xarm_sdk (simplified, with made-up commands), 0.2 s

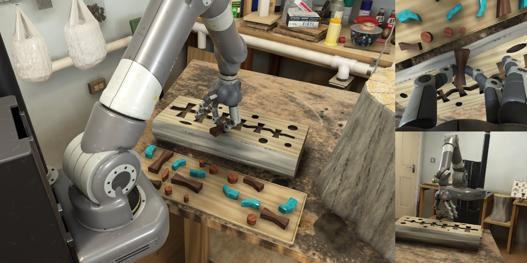R 546 267 160, -2 5 -100, -17 98 6, 11, tips 0 -19 176, 30 99 175, 0 15 178, -30 102 173. Base. Camera -34 -510 794, 43 70 -57, 85 -52 0
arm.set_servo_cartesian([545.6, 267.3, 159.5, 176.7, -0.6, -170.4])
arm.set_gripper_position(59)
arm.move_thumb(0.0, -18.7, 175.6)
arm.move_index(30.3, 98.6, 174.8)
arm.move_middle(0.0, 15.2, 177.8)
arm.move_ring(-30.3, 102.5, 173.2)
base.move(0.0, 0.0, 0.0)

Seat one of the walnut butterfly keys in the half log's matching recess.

arm.set_servo_cartesian([574.3, 308.4, 161.3, 176.4, -0.1, -160.2])
arm.set_gripper_position(0)
arm.move_thumb(0.0, -10.1, 172.2)
arm.move_index(30.3, 96.4, 175.9)
arm.move_middle(0.0, 1.2, 172.6)
arm.move_ring(-30.3, 101.0, 174.0)
base.move(0.1, 0.0, 0.0)
